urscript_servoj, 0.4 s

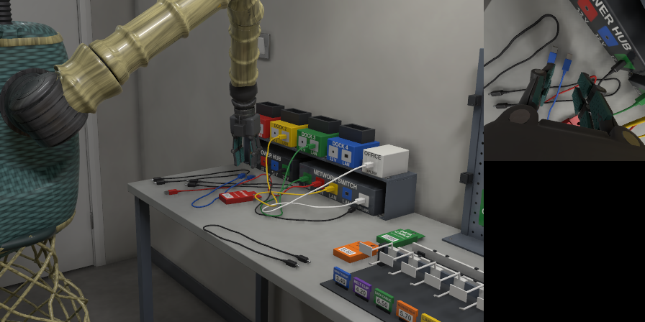R joints 126 8 35 100 -55 -38 32, 758 15 874, 12 7 -99, 48 -88 0, 44. Torso joints 600. Base. Camera -366 -1544 1413, 56 79 -27, 82 -58 0
servoj([2.1965, 0.1480, 0.6073, 1.7497, -0.9588, -0.6610, 0.5499])
rq_move(155)
set_torso([0.600])
set_base([0.000, 0.000, 0.0000])

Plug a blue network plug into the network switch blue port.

servoj([2.1352, 0.1110, 0.5710, 1.7255, -0.9947, -0.6004, 0.6053])
rq_move(207)
set_base([0.000, 0.000, -0.0001])
